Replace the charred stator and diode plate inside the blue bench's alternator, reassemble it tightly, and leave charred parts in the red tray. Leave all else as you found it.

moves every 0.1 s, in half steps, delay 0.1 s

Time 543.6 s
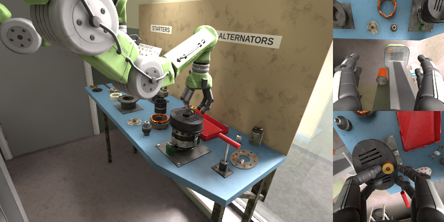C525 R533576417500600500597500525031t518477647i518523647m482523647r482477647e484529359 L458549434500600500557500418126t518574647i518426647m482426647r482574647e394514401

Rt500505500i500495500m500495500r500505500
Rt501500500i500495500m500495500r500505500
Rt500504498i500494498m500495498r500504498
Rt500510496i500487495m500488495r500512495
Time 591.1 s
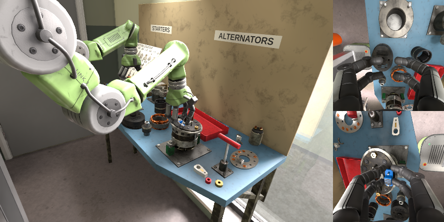C525 R519585408517598512420521443008t519489647i518512647m482515647r482483647e465540339 L460575490500600500582500557022t518519631i518481630m482482630r482518630e415528428

Rt500510494i500484491m500480491r500521491
Rm500479491r500521491
Rt500504499i500493497m500483494r500516494
Rt500497502i500503502m500494499r500505499
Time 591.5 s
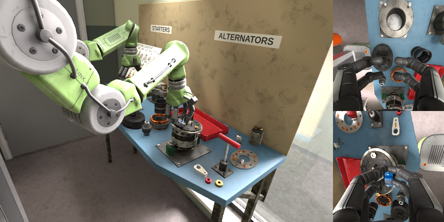C525 R519585408517598512420521443000t519493643i518505643m482514646r482486646e465540339 L460575490500600500582500557022t518519631i518481630m482482630r482518630e415528428

Rt500496502i500505502r500504499
Rm500494498
Rt500500499i500500499m500491496r500508497
Rt500507497i500491496m500484493r500516494
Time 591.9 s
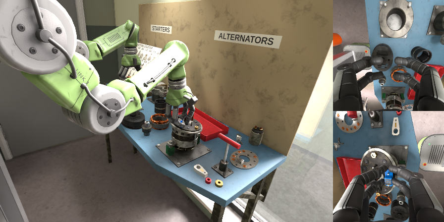C525 R519585408517598512420521443003t519490645i518509645m482515647r482484647e465540339 L460575490500600500582500557022t518519631i518481630m482482630r482518630e415528428

Rt500510495i500486493m500479490r500521491
Rm500480491
Rt500504498i500493497m500484493r500516493
Rt500496501i500504502m500494498r500506498
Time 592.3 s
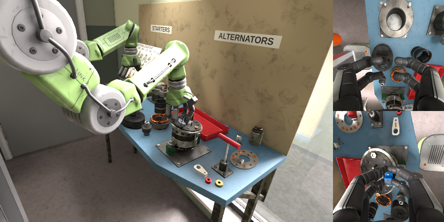C525 R519585408517598512420521443000t519493644i518505643m482514646r482485646e465540339 L460575490500600500582500557022t518519631i518481630m482482630r482518630e415528428

Rt500495502i500505503m500495499r500505499
Ri500505502
Rt500501500i500500499m500491497r500509497
Rt500507497i500491495m500484493r500516493
